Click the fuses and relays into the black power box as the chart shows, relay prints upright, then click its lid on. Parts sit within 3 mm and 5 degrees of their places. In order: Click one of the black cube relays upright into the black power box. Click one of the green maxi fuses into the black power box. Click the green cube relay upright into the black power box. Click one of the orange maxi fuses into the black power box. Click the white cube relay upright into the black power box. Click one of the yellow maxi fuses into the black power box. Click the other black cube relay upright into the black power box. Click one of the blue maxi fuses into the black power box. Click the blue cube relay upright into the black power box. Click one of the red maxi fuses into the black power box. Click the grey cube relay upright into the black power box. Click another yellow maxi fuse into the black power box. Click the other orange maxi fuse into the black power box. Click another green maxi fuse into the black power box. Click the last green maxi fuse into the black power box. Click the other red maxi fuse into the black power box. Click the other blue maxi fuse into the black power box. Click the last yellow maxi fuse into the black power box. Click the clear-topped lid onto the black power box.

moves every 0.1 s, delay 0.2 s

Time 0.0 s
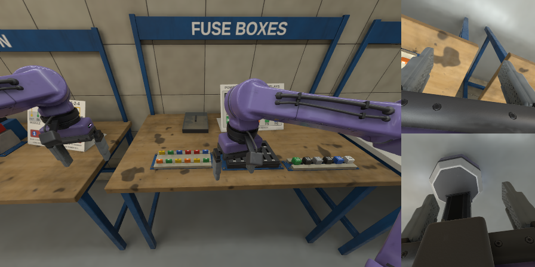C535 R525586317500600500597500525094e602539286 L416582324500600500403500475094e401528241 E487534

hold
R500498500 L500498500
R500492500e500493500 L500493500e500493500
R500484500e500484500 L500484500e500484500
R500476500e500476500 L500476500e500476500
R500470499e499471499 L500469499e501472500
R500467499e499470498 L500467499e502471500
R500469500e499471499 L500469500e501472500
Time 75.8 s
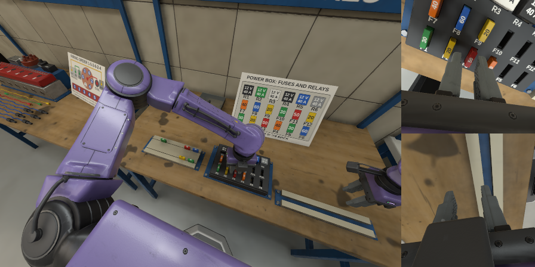C551 R628632282500600500467500406038e625541207 L534639310501600501600499501022e460550322 E522551

L442500521500453501500e449485491
L442500521500453501500e450486488
L442501522500453501500e450490487
L443504521499454501500e453494486
L449510519499459501500e460499488
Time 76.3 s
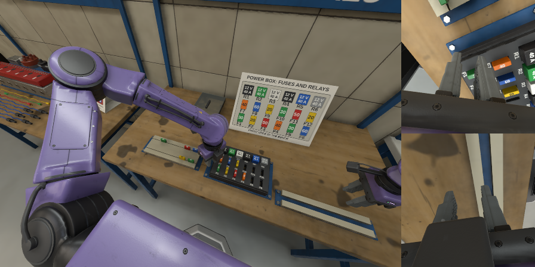C551 R628632282500600500467500406038e625541207 L509638319501600500577499564022e437543319 E522551

L457516515500466501500e470503491
L472519510500477501500
L485518505
L495513502
hold
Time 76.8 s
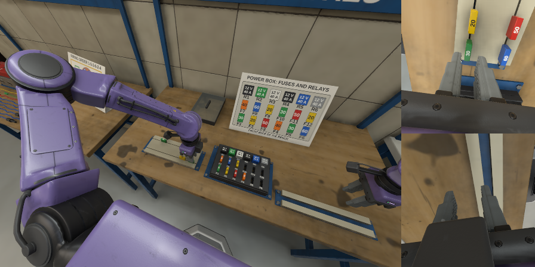C551 R628632282500600500467500406038e625541207 L491643325501600500535500594022e421543314 E522551

hold
hold
L499507500
L499514500
L499515500
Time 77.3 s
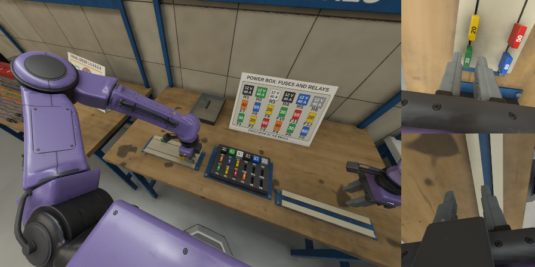C551 R628632282500600500467500406038e625541207 L490646326500600500533500594022e421544315 E522551

L500510500500499500500
hold
L500501499500500500478
hold
hold
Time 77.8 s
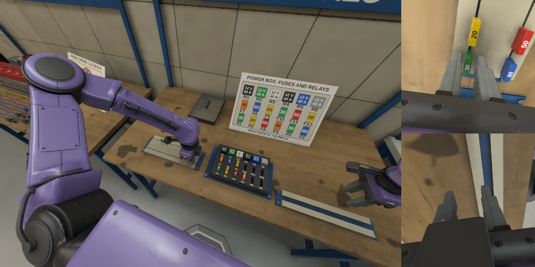C551 R628632282500600500467500406038e625541207 L490650325500600500533500594019e423545316 E522551

hold
L500499500
L500490500
L502478500500501500500
L515463498500511500500e499488493
L530457495500523500500e511487497
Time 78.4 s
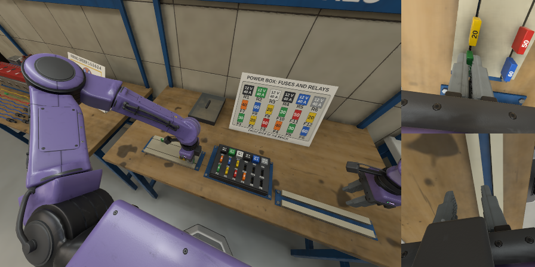C551 R628632282500600500467500406038e625541207 L490650325500600500533500594008e423545316 E522551

L548464492500536500500e530493506
L559479490500544500500e545500513
L566492489500549500500e554509516
L568498489500551500500e557516516
L568499489500551499500
